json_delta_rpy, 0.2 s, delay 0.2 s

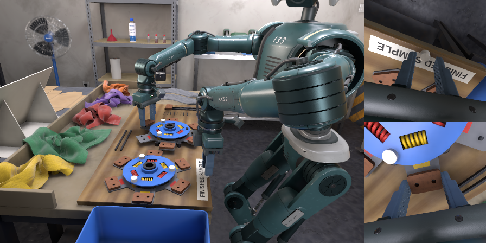R 543 -50 56, 0 0 -100, 49 87 0, 48. L 319 237 45, 1 0 -100, -17 98 0, 29. Base. Camera 366 847 455, 4 -91 -40, -100 -5 2

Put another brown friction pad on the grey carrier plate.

{"right": {"position": {"x": -0.1, "y": 0.1, "z": -3.7}, "grip": 0.34}}
